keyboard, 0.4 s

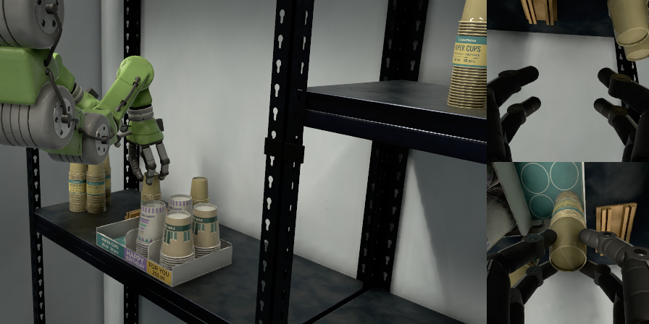R -209 385 1317, 15 98 11, -66 1 75, 20, tips 19 -18 147, 18 19 146, -18 18 147, -18 -18 147. L -332 310 1419, 47 70 55, -76 0 65, 59, tips 18 38 147, 18 -37 147, -18 -38 147, -18 38 147. Base. Camera 1215, 1 25 97, 100 -5 0

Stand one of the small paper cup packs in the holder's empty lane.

R> thumb 1 -5 1 index -1 6 2 middle -1 8 2 ring -1 -7 2
